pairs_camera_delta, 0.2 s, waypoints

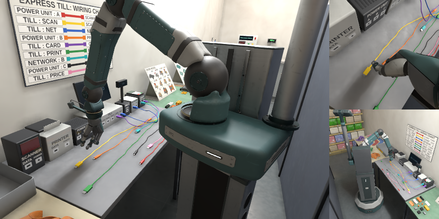R -317 161 845, -25 94 -25, 25 31 92, 0, tips 54 53 113, 21 45 119, 5 37 70. Base. Camera 1343, 5 -93 -36

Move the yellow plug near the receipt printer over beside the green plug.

position x=+2 y=+11 z=+8 rotation rx=+0.3 ry=-0.6 rz=+0.2 thumb thumb_x=+0 thumb_y=+0 thumb_z=+0 index index_x=+0 index_y=+0 index_z=+0 middle middle_x=+0 middle_y=+1 middle_z=+1 | base forward=+0 left=+0 turn_left=+0.1
